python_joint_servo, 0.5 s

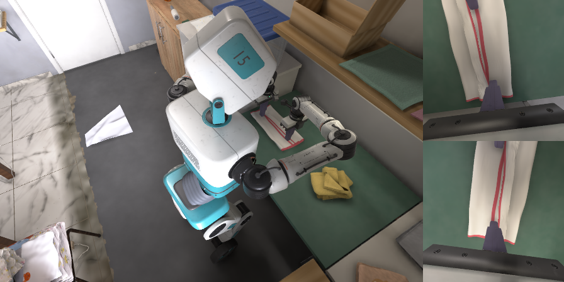R joints 98 17 -110 87 99 -73 -16, 481 -59 459, 0 0 -100, 99 -13 0, 0. L joints 92 32 -103 91 92 -78 -39, 492 147 459, 0 0 -100, -99 13 0, 0. Torso joints 287. Base. Camera -238 -435 1452, 32 49 -81, 81 -58 -4
right.servo_j([1.704, 0.302, -1.922, 1.512, 1.725, -1.270, -0.278])
right.gripper.move(0.000)
left.servo_j([1.609, 0.560, -1.790, 1.597, 1.599, -1.370, -0.675])
left.gripper.move(0.000)
torso.move(0.287)
base.move(0.000, 0.000, 0.000)

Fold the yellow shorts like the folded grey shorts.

right.servo_j([1.707, 0.298, -1.912, 1.478, 1.736, -1.285, -0.309])
left.servo_j([1.628, 0.539, -1.802, 1.557, 1.624, -1.369, -0.698])
